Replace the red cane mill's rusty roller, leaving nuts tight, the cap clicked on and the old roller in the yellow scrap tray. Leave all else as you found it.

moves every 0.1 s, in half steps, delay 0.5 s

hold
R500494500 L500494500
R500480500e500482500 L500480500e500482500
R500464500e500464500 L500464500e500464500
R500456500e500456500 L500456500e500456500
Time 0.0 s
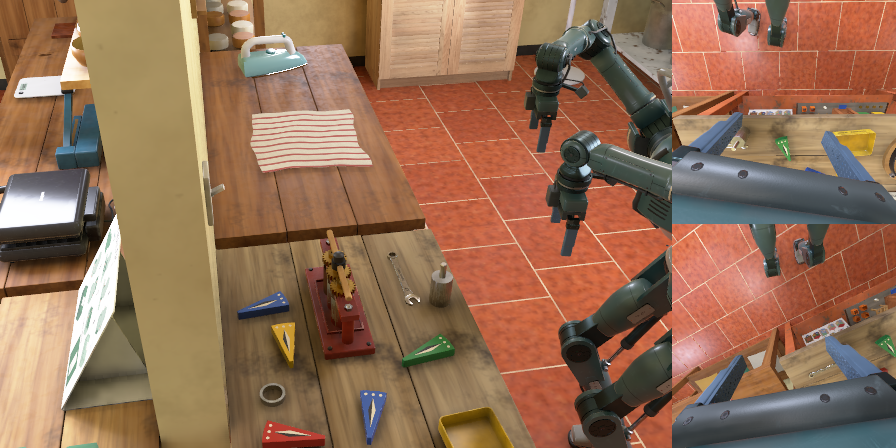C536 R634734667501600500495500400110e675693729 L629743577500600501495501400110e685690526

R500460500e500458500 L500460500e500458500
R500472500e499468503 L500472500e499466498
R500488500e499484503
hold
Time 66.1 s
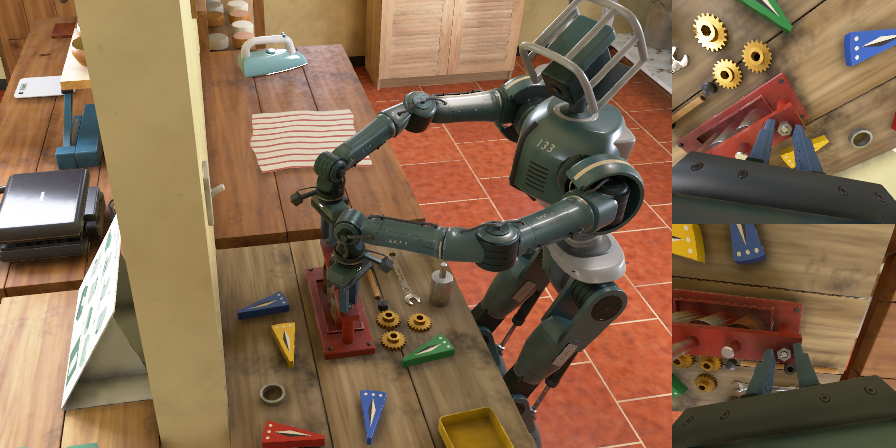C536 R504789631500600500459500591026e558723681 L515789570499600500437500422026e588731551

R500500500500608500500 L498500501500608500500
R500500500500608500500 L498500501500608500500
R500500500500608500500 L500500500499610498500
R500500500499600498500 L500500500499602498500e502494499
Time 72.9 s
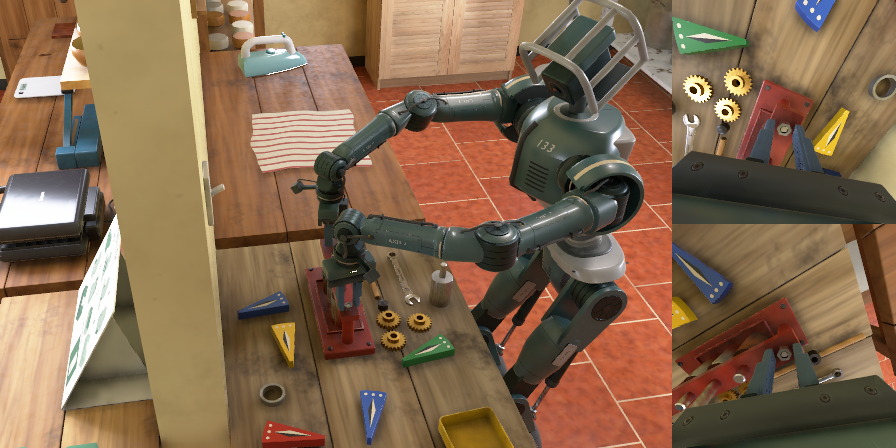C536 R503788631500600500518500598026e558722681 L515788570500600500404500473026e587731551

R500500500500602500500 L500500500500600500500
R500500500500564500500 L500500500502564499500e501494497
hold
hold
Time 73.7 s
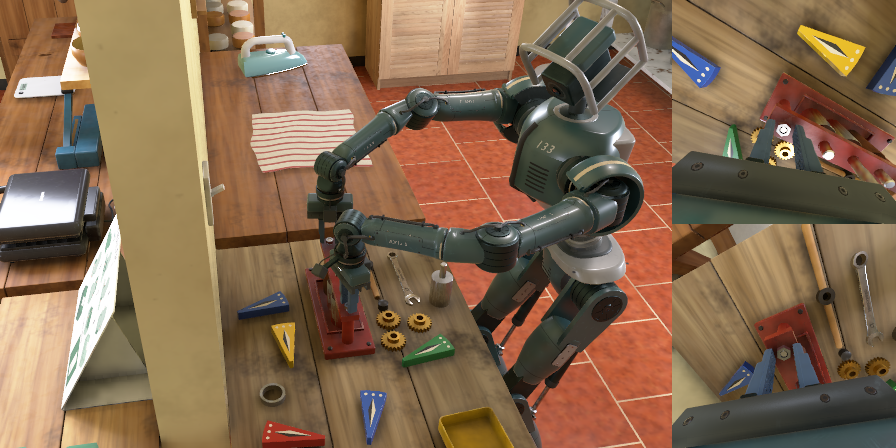C536 R504788631500600500600500500026e559721680 L515788570500600500456500590026e588731550

hold
hold
R501502502500454500500 L499500503500454500500
R501502502500410500500 L499500503500408500500
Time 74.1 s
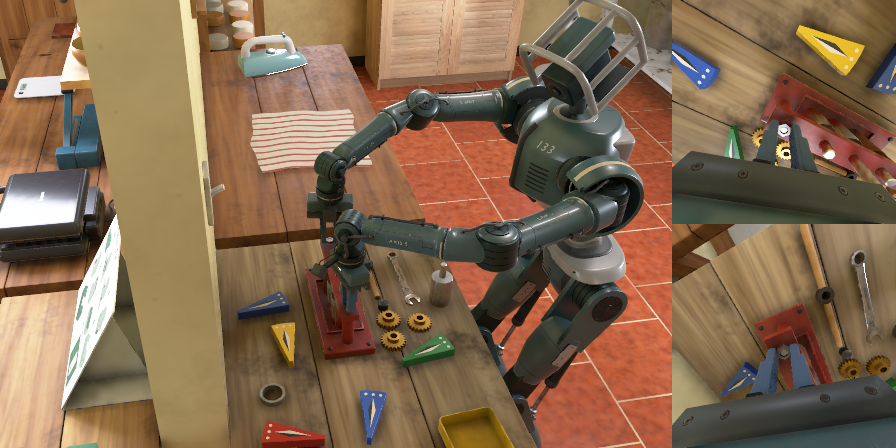C536 R504788631500600500600500500017e559721680 L515788570500600500456500590016e588731550

R498502501500392500500e500500500 L499500503501390502500
R498502501500392500500 L499500503499388503500
R498502501501392502500 L499500503501388502500
R498502501501392502500 L499500503501388502500
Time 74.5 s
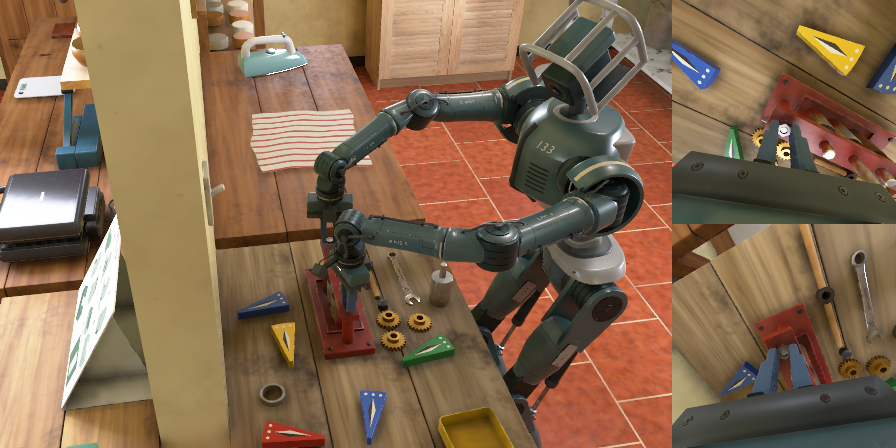C536 R504788631500600500600500504016e559721680 L515788570500600500453500588016e588731550

R498502501500390500500 L499500503501388502500e498498501
R498502501500390500500 L499500503501388502500
R498502501501390502500 L499500503501386502500
R497502499501392502500 L499500503501388502500e501496497
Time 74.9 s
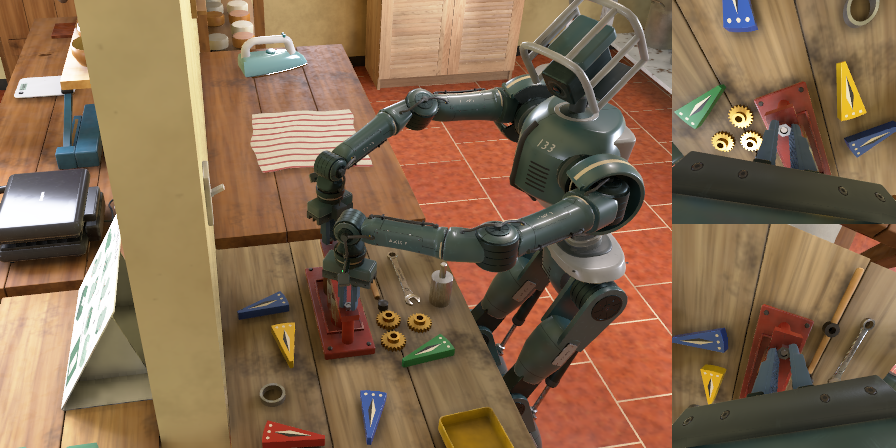C536 R504788631500600500567500574016e558721681 L515788570500600500404500527016e588731551

R497502499500392500500 L499500503501386502500
R497502499500392500500 L499500503501388502500
R497502499500390500500 L499500503501388502500
R497502499498388501500 L499500503501386502500e501494497
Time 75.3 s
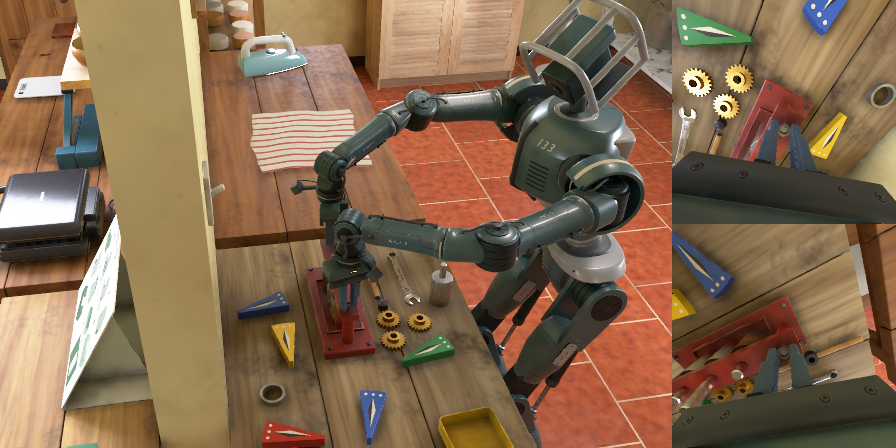C536 R504788631500600500492500600016e558722681 L515788570500600499415500447016e587731551

R499502498498390501500 L501500502501388502500
R499502498498390501500 L499500503501388502500
R499500496500392500500 L501498502501388502500
R499498498500392500500 L499498503499388503500e501494497
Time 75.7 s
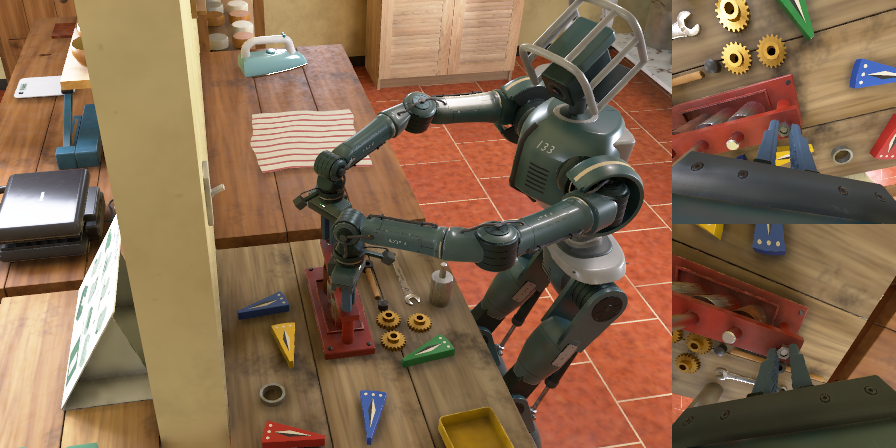C536 R504788631500600500422500563016e558724682 L515788570500600500482500402016e587731551

R499498498498390501500 L499496503501388502500
R499496498498398501500 L499494503501396502500
R501496497498436501500 L499494503501434502500
L501496502501476502500
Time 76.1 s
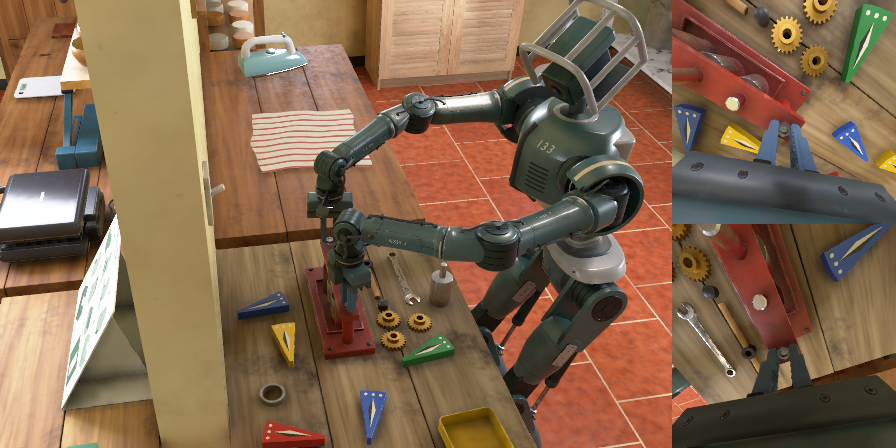C536 R504788631500600500401500487016e558725682 L515788570501600500561500420016e587730551

hold
R500500500500500500500
R500496500 L500496500
R501476502 L502476499500510500500
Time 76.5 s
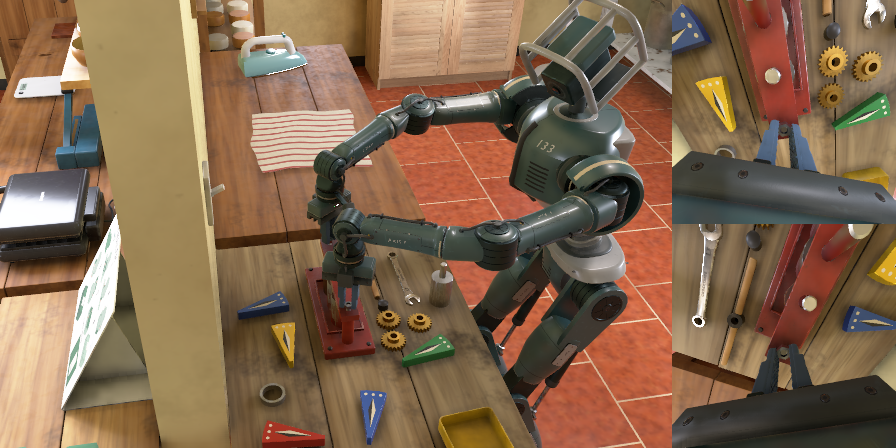C536 R503787631500600500437500422016e557725683 L515787570501600500599499485016e587730551

R503454508 L504454494500522500500
R504450530 L519450476500544500500
R507458557e490456569 L532462459499562498500e532478459
R511472579 L540494452499570498500e538492451
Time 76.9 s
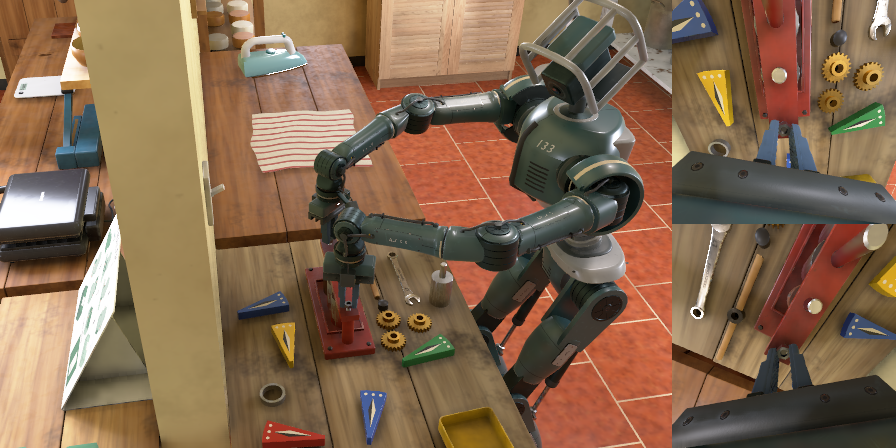C536 R503787631500600500440500420016e557725683 L515787570500600500599500490016e588730550

R515482592 L541524454499574498500e540510452
R516488600 L537552455501578497500e540526456
R514488601 L532564459501578497500e532526465
R514488601 L532570463499580498500
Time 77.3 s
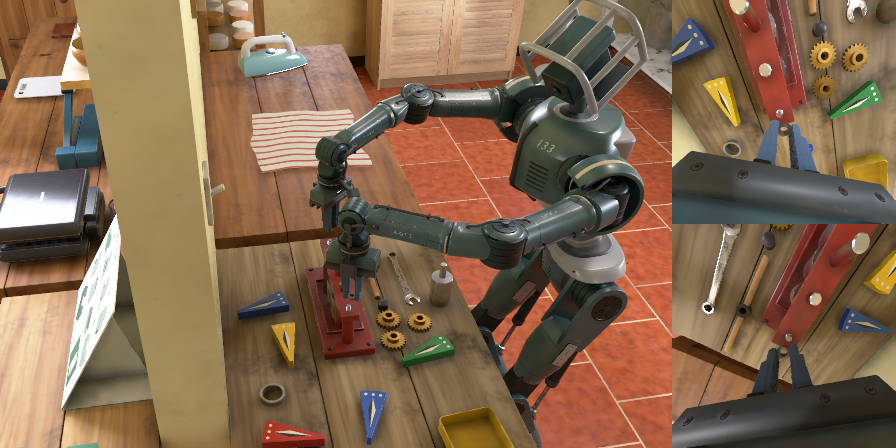C536 R504779635499600500440499420016e557720687 L518779567499600500594501466016e589727548

R516490600 L532572463500580500500
R516488600 L532572463500582500500
R516490600 L532570463500582500500
R514488601 L532570463499582498500
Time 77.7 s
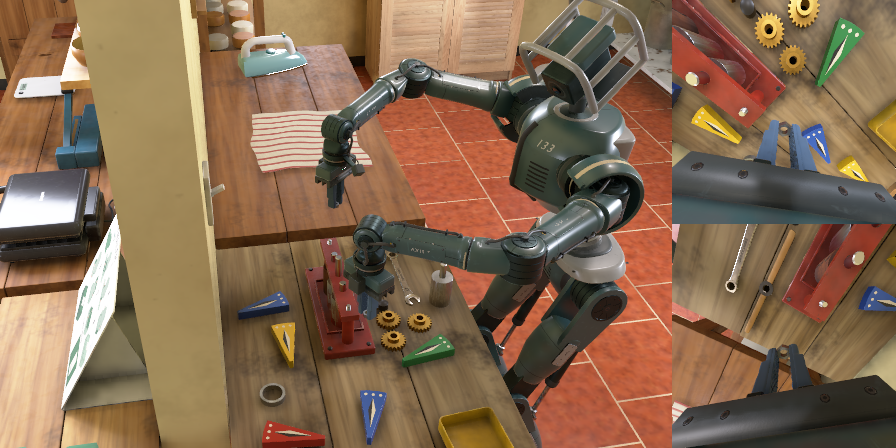C536 R507775655500600499440499420016e556713709 L526785557500600500561500421016e598728538

R514488601 L532570463499580498500e526522484
R516488598 L525564470500570500500e519518489
R515490597502500499500 L518556479500558500500e511514494
R511492581 L509542488500534500500e506516500
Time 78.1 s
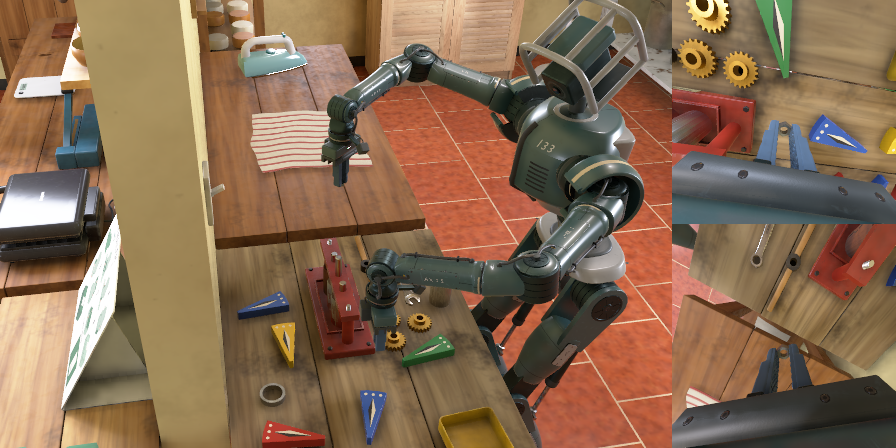C536 R511772677500600499440499420016e561711730 L533801549500600500506500400016e604735532

R510494560 L502528495e499512503
R506496530 L500514500
R501498510
hold
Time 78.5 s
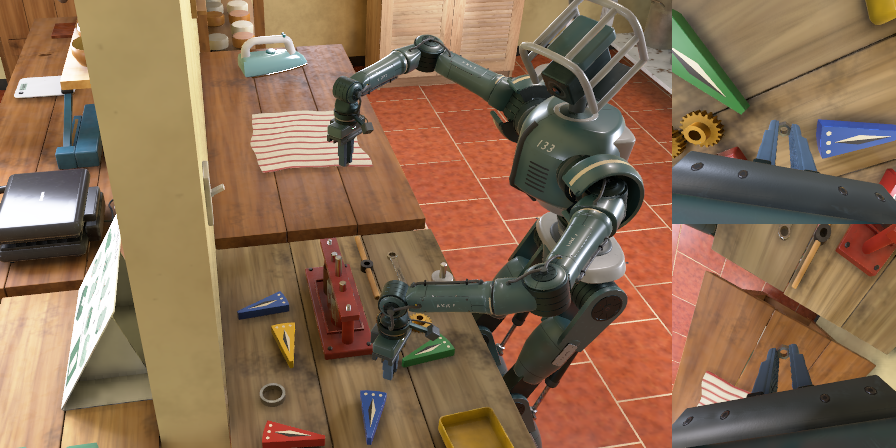C536 R514770698500600499440499420016e569711746 L539815542500600500453500412016e610740528

hold
hold
hold
L500500500
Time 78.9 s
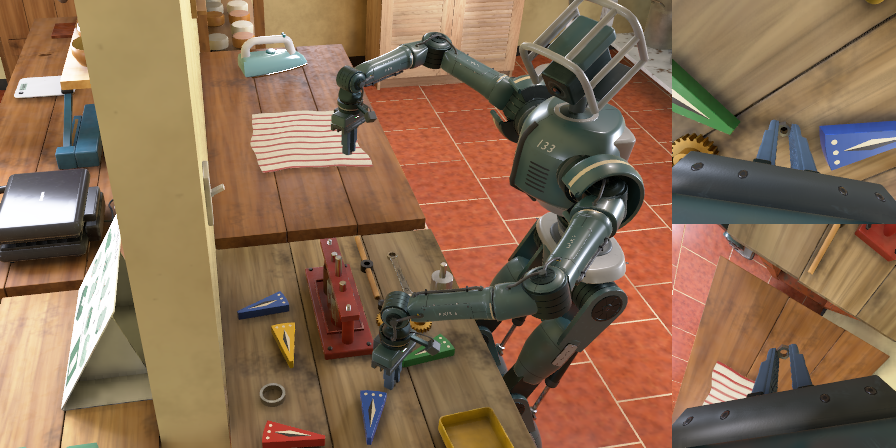C536 R516769709500600500440500420016e576712755 L539820541500600500445500417016e610742529

hold
hold
hold
L500500500500500500512
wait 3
L500492500
L500468500
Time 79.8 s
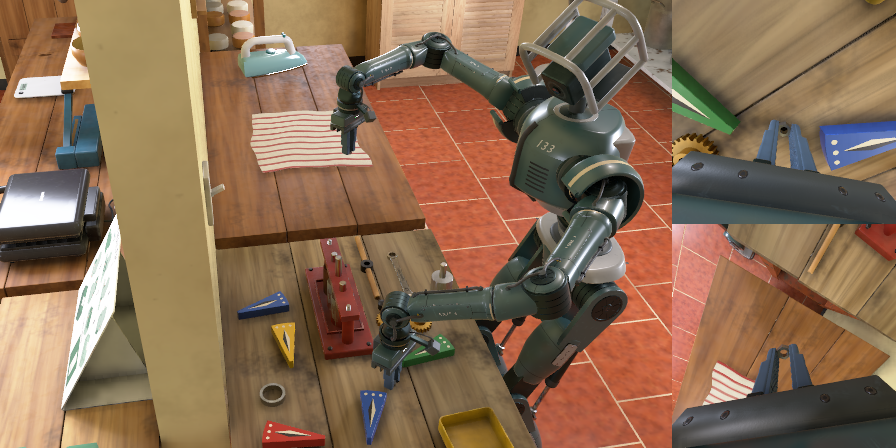C536 R516769709500600500440500420016e575712755 L539820541500600500445500417016e610742528

L496446506500504500530
R500500500 L490432519500510500500
L481426536500518500500
L471426555500526500500
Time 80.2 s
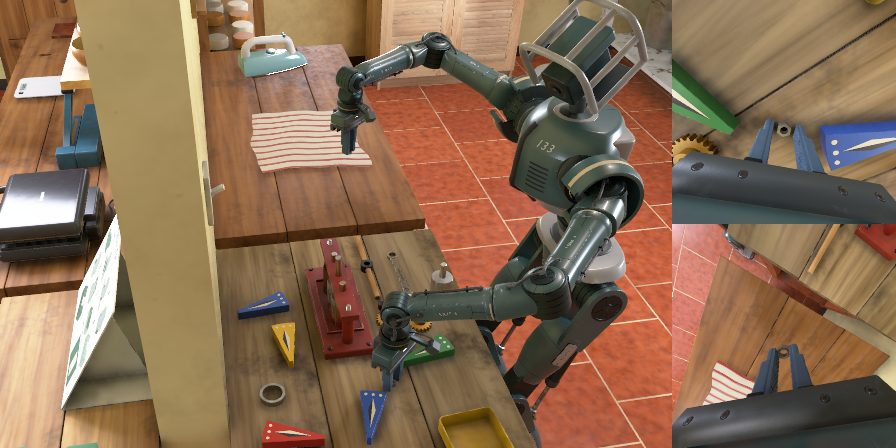C536 R516769709500600500440500420016e575712755 L540820541500600500445500417028e610742528

L464430568499528498500
L462434573499528498500e455468535
L461436575500530500500
L461442575500530500500
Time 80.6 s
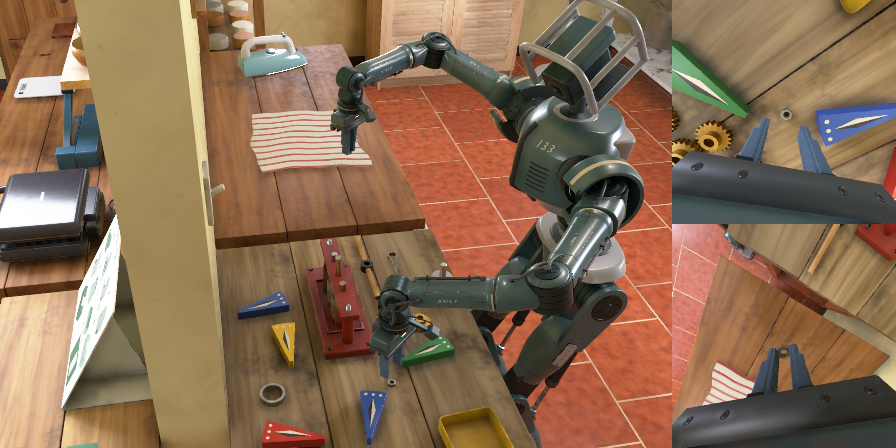C536 R516769709500600500440500420016e575712755 L538808543500600500441500420045e610738528

L458454580500528500500
L457470587500528500500
L453480591500528500500
L450484594500530500500e448486582
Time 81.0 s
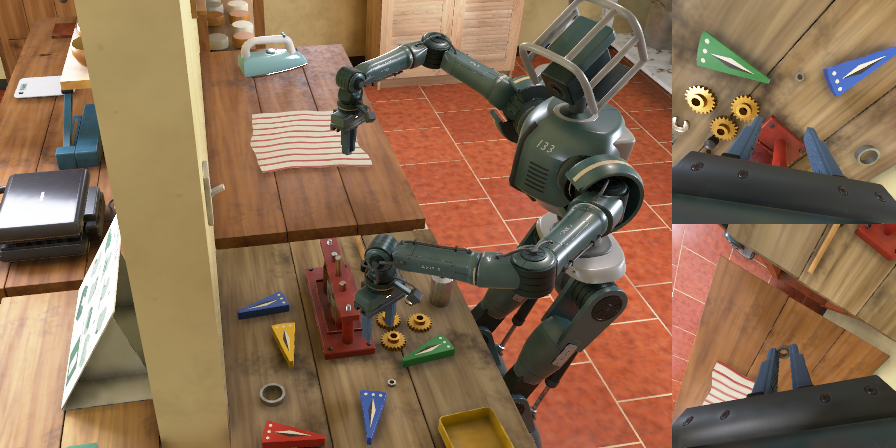C536 R516769709500600500440500420016e575712755 L531792558500600500425500434058e603732533

L452488591500530500500
L456496586500528500500
L464514572500524500500
L474540552501520502500
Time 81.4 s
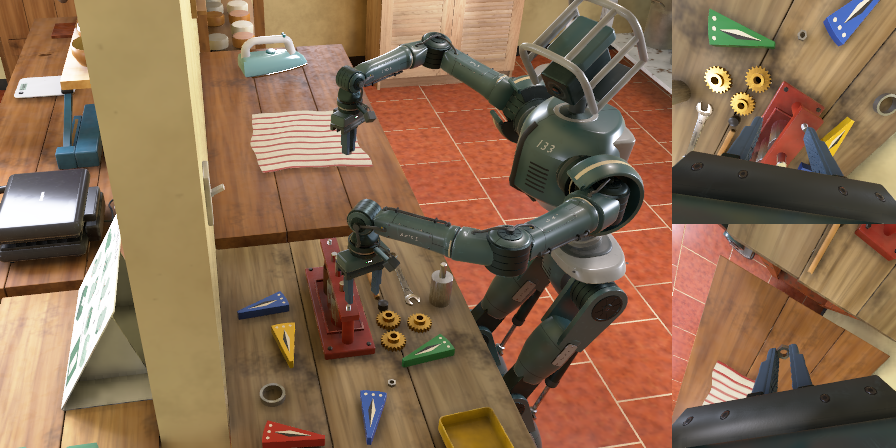C536 R516769709500600500440500420016e575712755 L522784576500600500412500452058e592729544

L485554529501514502500
L495550510
L498534501500502500500
L500516500
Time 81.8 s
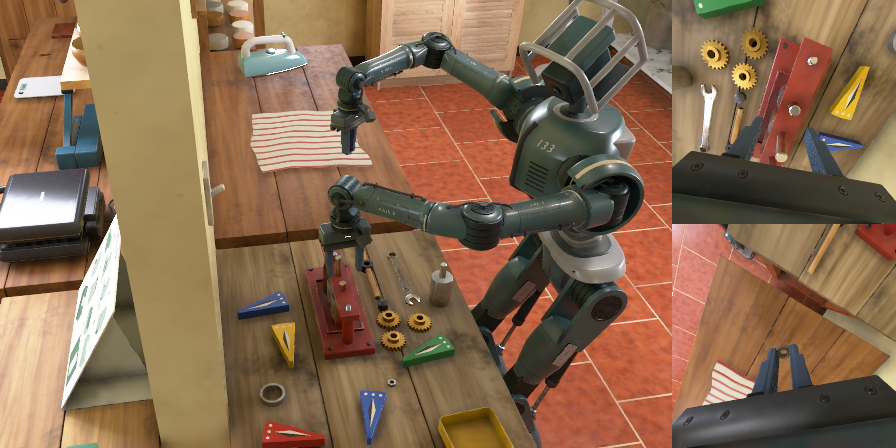C536 R516769709500600500440500420016e575712755 L512782595501600500404501472058e581727563

L500504500
L500500500501500502460
L500500500501500502460
L500500500500500500460
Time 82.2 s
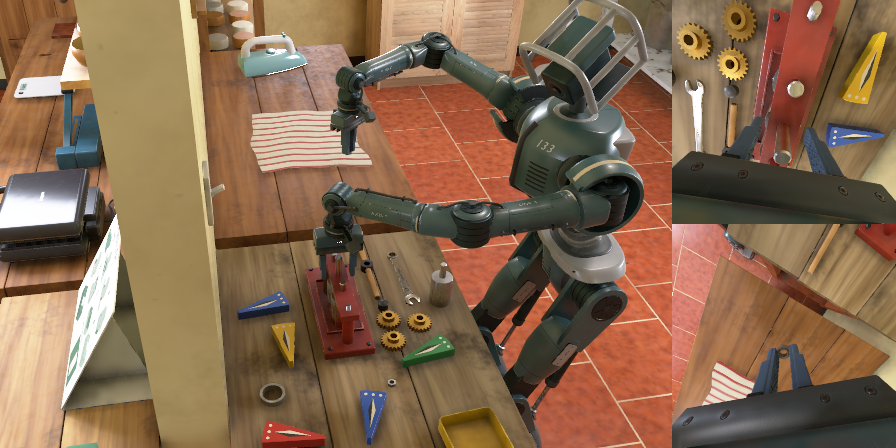C536 R516769709500600500440500420016e575712755 L509792601500600500402500480058e578732572

L500500500500500500460
L497500499498500501490
L497500499498500501490
L497500499500500500490
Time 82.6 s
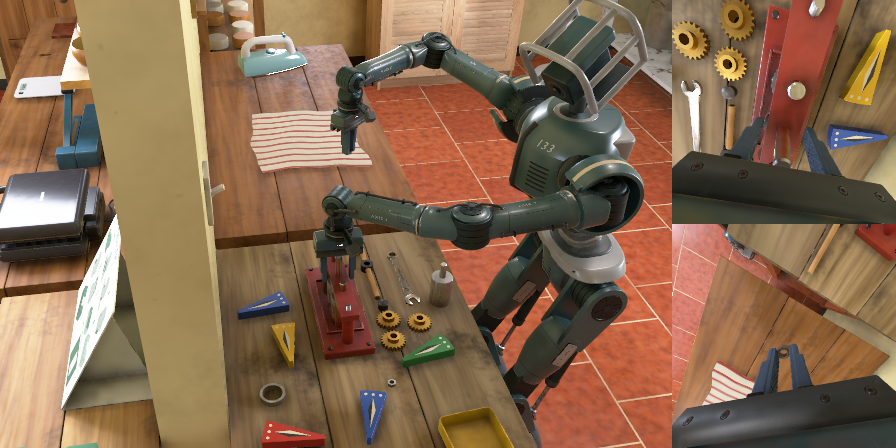C536 R516769709500600500440500420016e575712755 L509793601500600500402500480051e578734572

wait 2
L497470499
L497438499
L498398501
L498368501e501432504
L505370496e507434495
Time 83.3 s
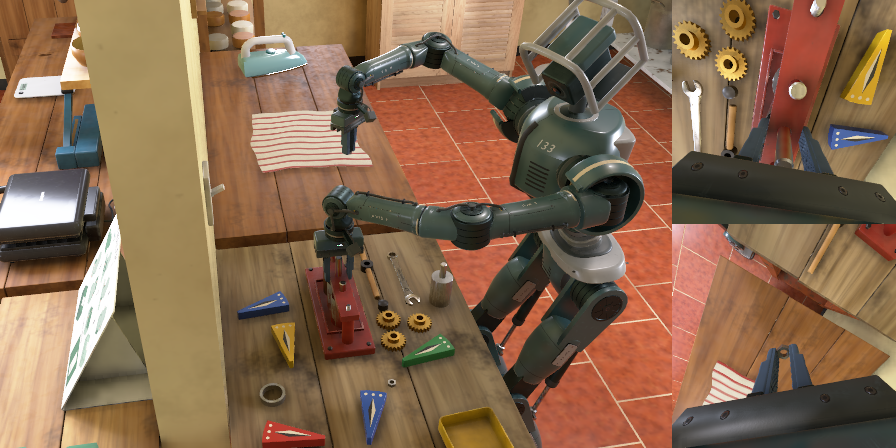C536 R516769709500600500440500420016e575712755 L509793601500600500402500481042e578734572

L516390492e509444484
L540428482e522464448
L565464473e536480415
L585500464e548500396
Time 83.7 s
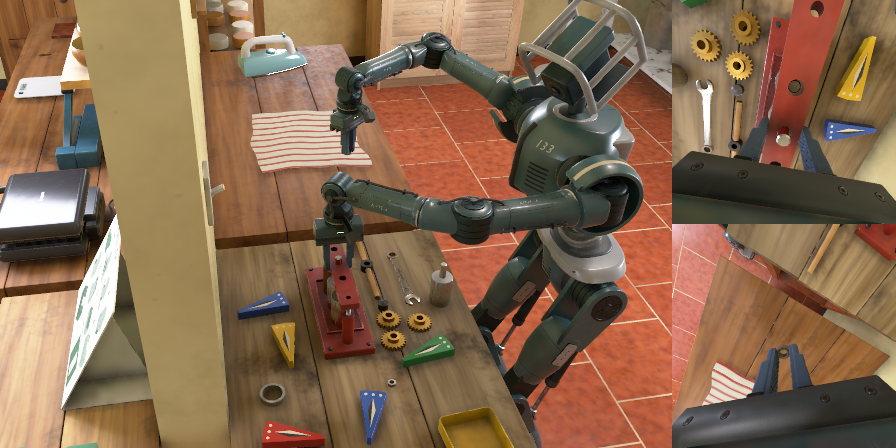C536 R516769709500600500440500420016e575712755 L509781600501600500402501481042e578730572

L594520460e556512395
L601530460e563518402
L601532460e565516414
L598532459e566520424
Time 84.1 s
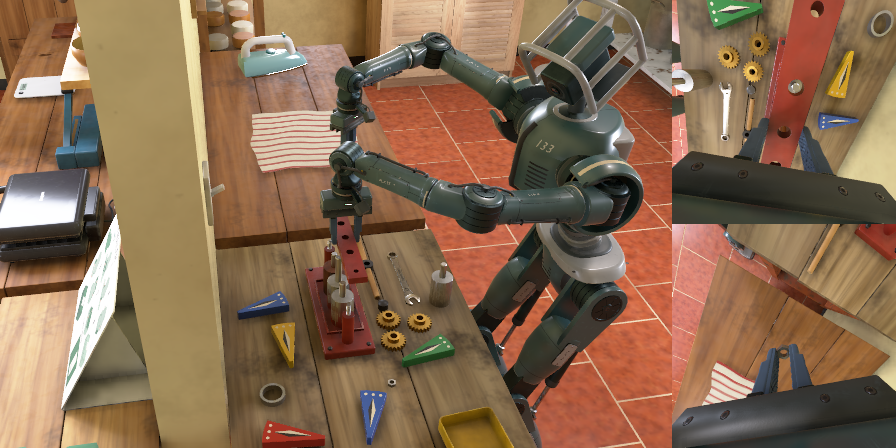C536 R516769709500600500440500420016e575712755 L515763598500600500402500481042e581719567

L598532459e574516427
L598532459e577516435
L601534460e582518439
L599532461e583518447
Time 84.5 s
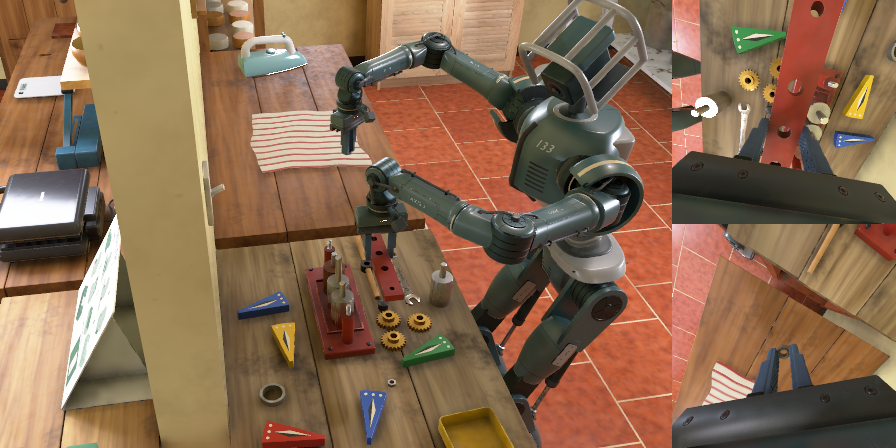C536 R516769709500600500440500420016e575712755 L535769589500600500402500481042e592721545

L596532460e591514451
L594532460e592514459
L592538461e594512467
L582550467
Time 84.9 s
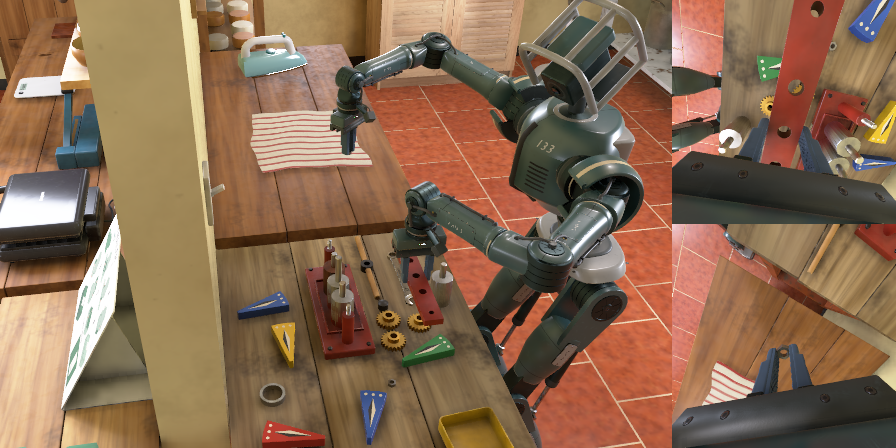C536 R516769709500600500440500420016e575712755 L556778580500600500402500481042e608725529

L569566474
L550576480
L533580486
L517578494
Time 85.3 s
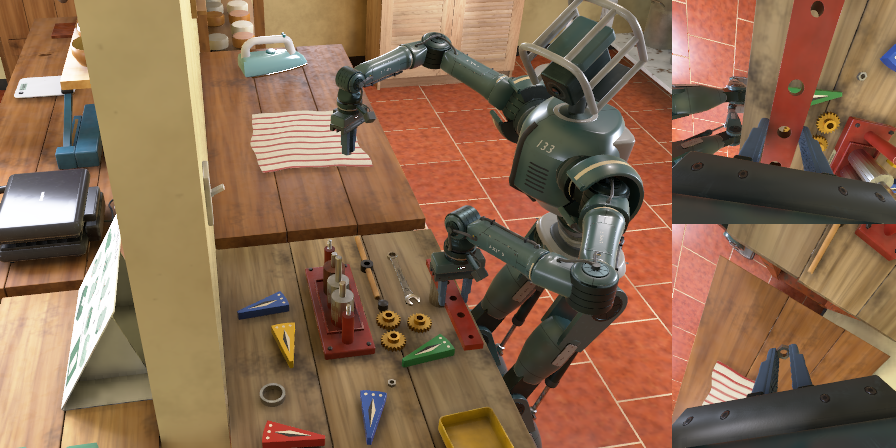C536 R516769709500600500440500420016e575712755 L577788571500600500402500481042e627729519

L506572498
L503550501
L501526502500502500500
L501504502
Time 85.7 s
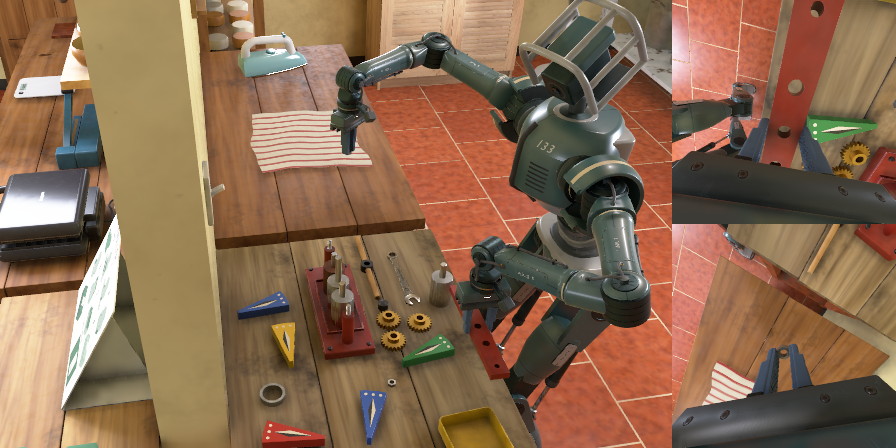C536 R516769709500600500440500420016e575712755 L590804566500600500402500480042e642733515

hold
L500498500500500500500
hold
L500492500
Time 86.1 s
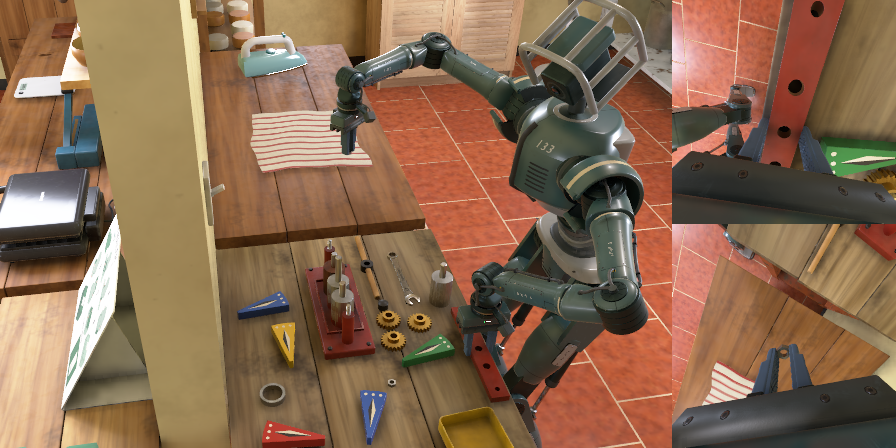C536 R516769709500600500440500420016e575712755 L591819565500600500402500480042e641738516

hold
hold
hold
L501500502500500500516
hold
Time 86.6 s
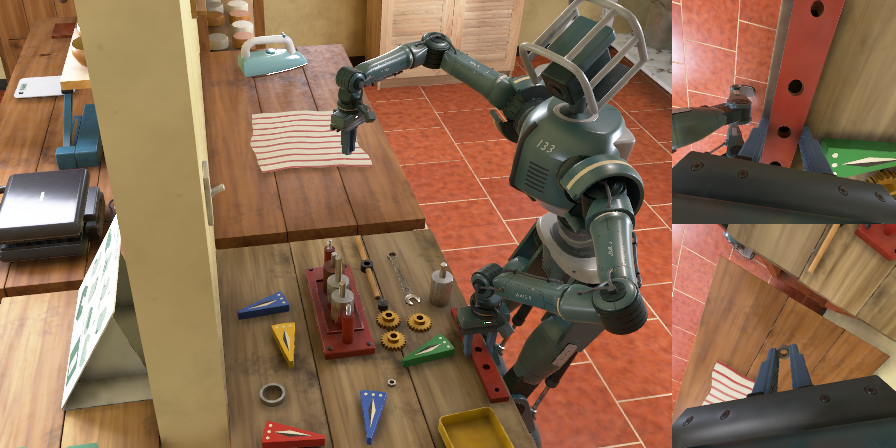C536 R516769709500600500440500420016e575712755 L591819565500600500402500481042e641738516

hold
hold
L501500497
L500482500
L498458501
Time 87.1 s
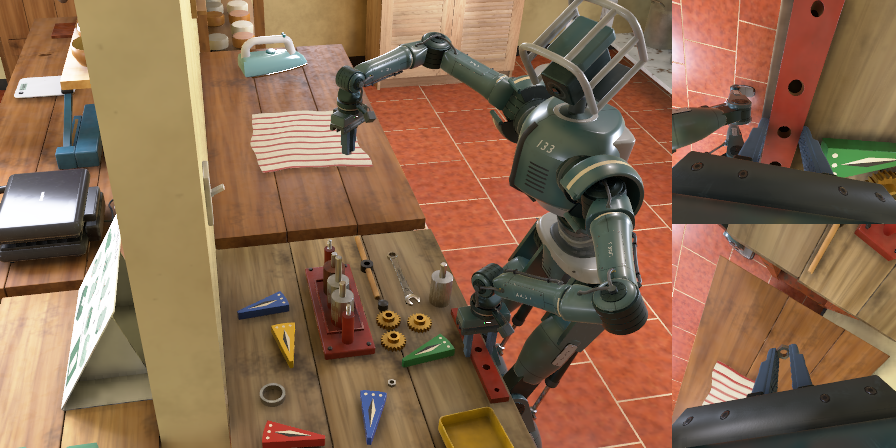C536 R516769709500600500440500420016e575712755 L591819565500600500402500481043e641738516

L489440506
L477434512
L453442529500500500500
L430452542500500500475
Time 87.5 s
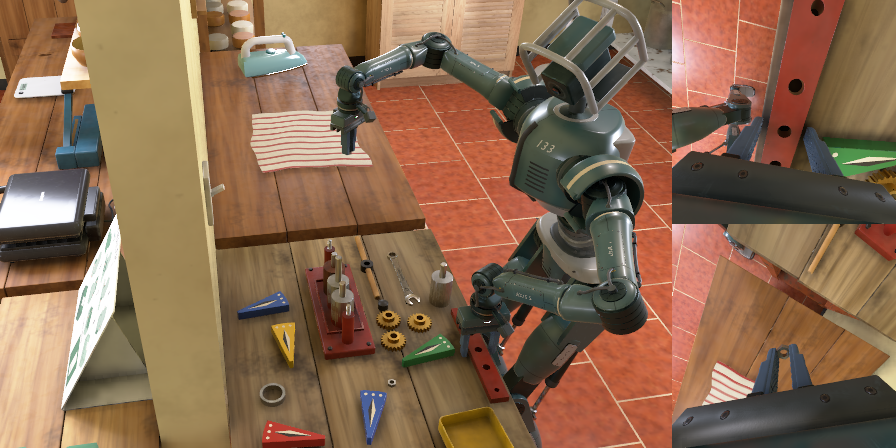C536 R516769709500600500440500420016e575712755 L591819565500600500402500481058e641738516

L417458548
L415458549e408488533
L417458548e410484540
L415458549e414482545
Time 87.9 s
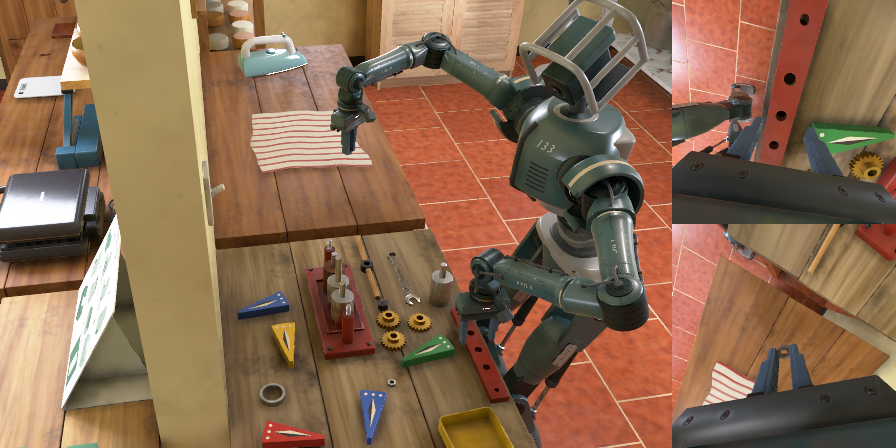C536 R516769709500600500440500420016e575712755 L589808567500600500402500481058e641736515

L414458550
L415458547
L415458549
L417458548
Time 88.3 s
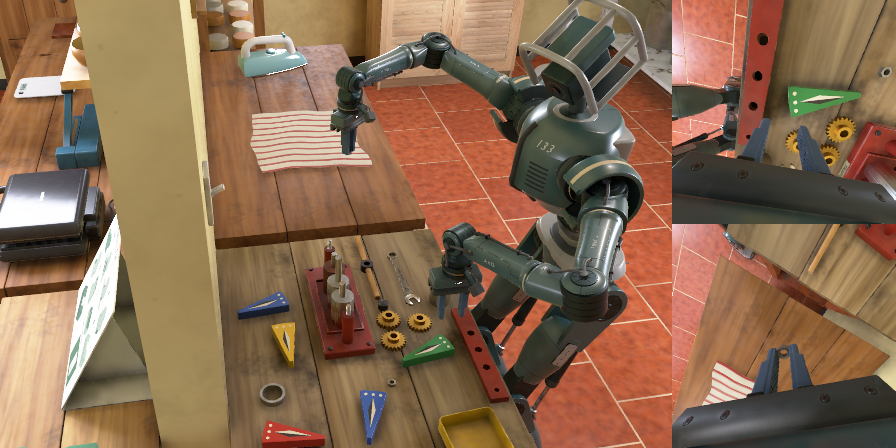C536 R516769709500600500440500420016e575712755 L572798576500600500402500481034e622735521

L417458548
L415460549
L415460547
L415460547
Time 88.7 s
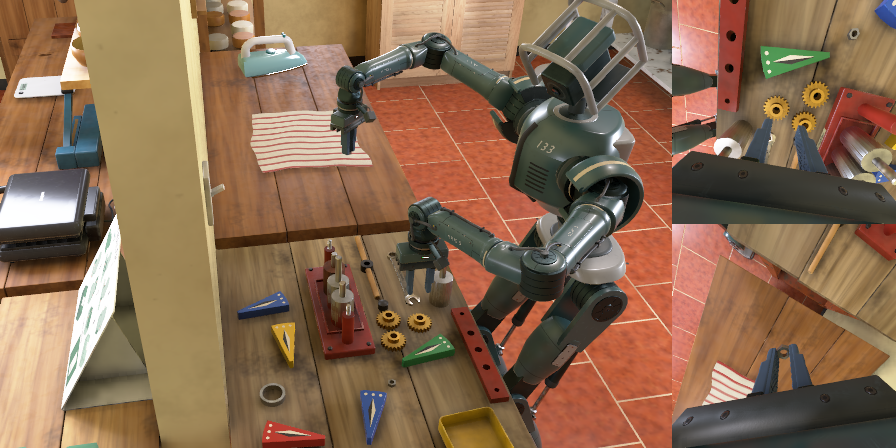C536 R516769709500600500440500420016e575712755 L554789587501600500402500481033e604731531

L417472548
L415488549499498503500
L424516542
L435542533
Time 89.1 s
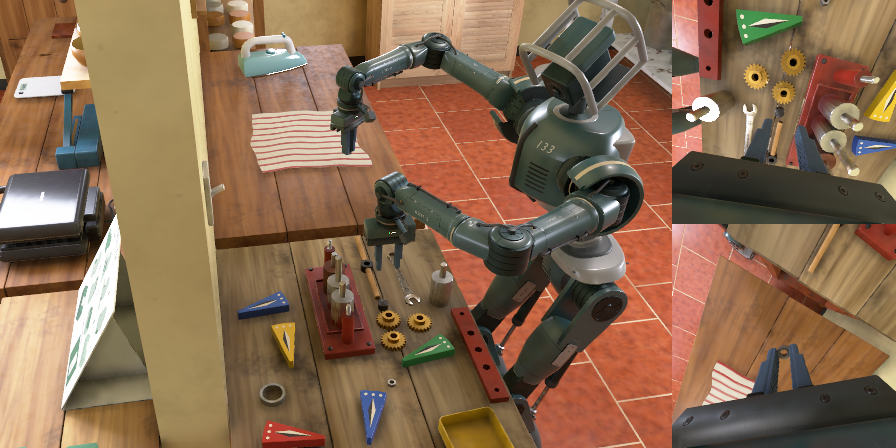C536 R516769709500600500440500420016e575712755 L536780597501600500402501481033e590728546

L455566522
L469578515e490534556
L483572506e495528534
L492550503
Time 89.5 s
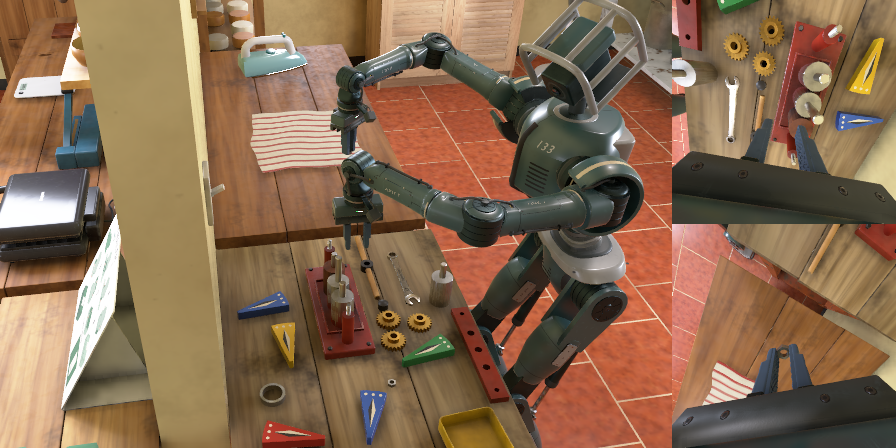C536 R516769709500600500440500420016e575712755 L518774608501600500402501481033e580725567

L499526498
L499510498
L499502498
L500500500500502500467
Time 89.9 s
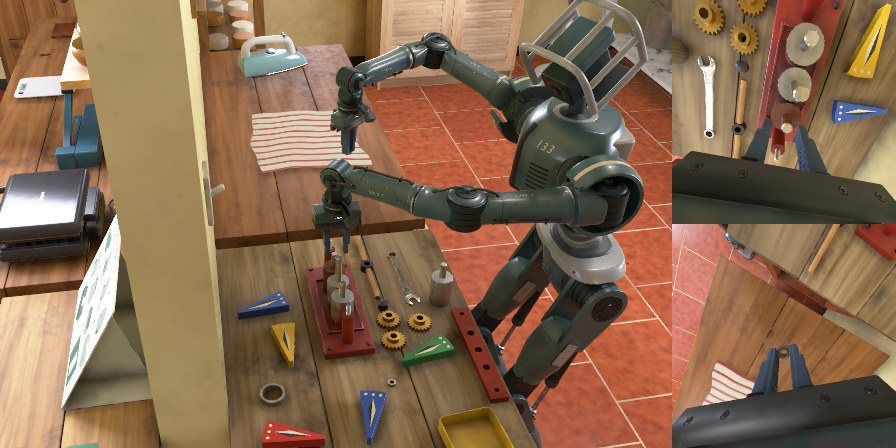C536 R516769709500600500440500420016e575712755 L507786614501600500402501480033e576731584

hold
L500500500500500500500
hold
hold
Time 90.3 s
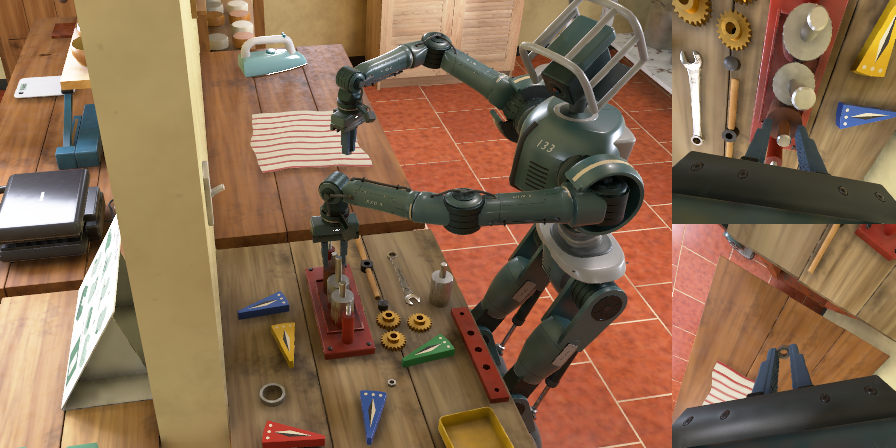C536 R516769709500600500440500420016e575712755 L506793614500600500402500480033e576734586

hold
hold
hold
L502474499
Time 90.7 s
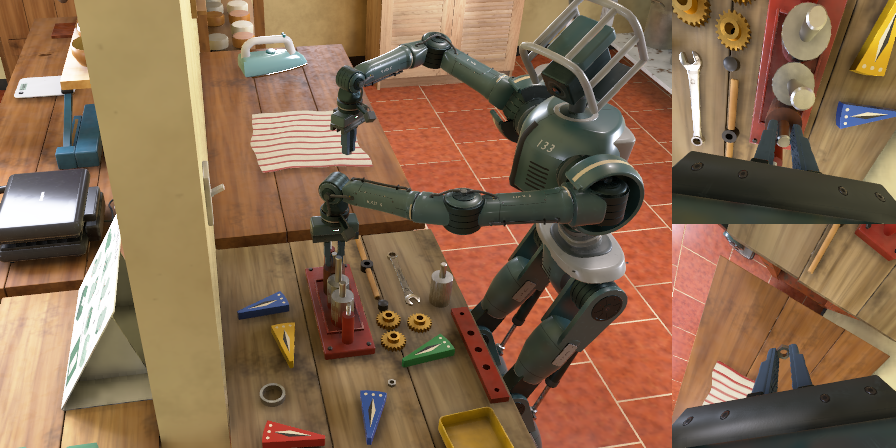C536 R516769709500600500440500420016e575712755 L507793614500600500402500481016e576734586

L508448504
L529434511
L560434519
L583460513
L589482499e524492413
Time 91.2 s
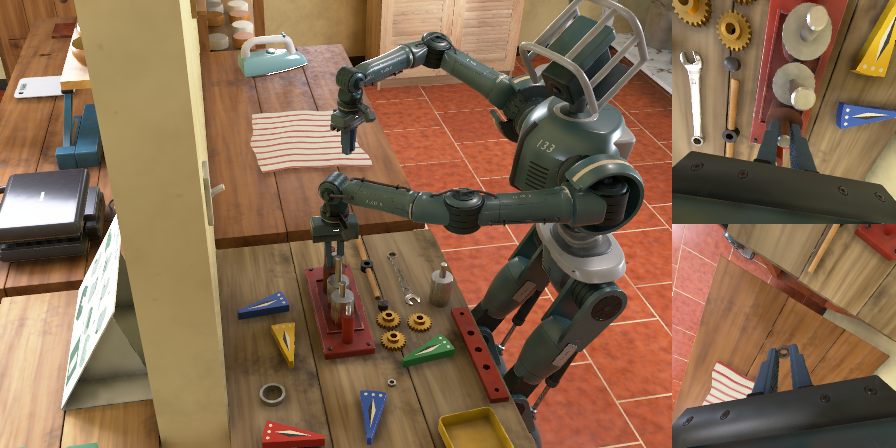C536 R516769709500600500440500420016e575712755 L507793614500600500402500481016e576734586

L581496465e533496408
L567492432e541494405
L555492409e548494407
L548494402e554500411
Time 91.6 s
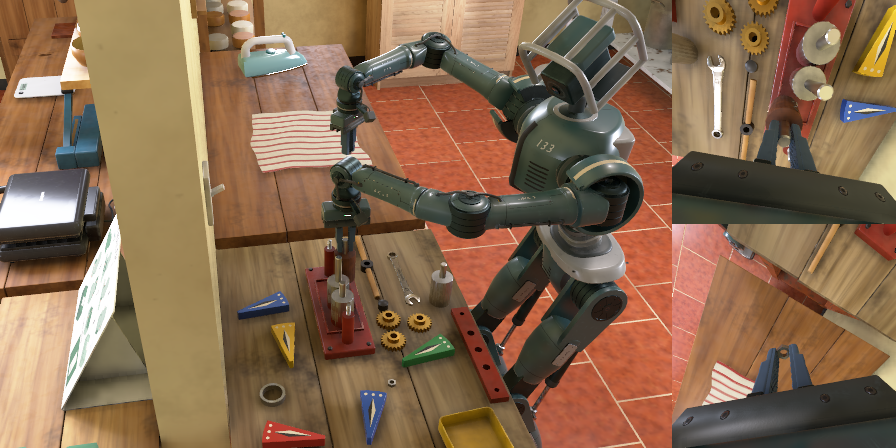C536 R516769709500600500440500420016e575712755 L515782617500600500402500481016e577729577

L545494399e561502415
L545494399e566494422
L547494399e570498427
L545494399e574500434
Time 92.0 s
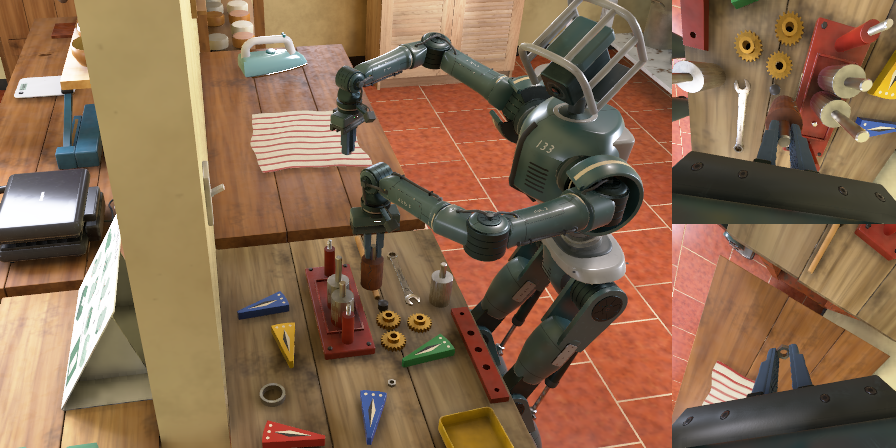C536 R516769709500600500440500420016e575712755 L532783607500600500402500481016e584729557

L545494399e578500439
L545496399e579498447
L545494399e579498453
L547494399e579498459
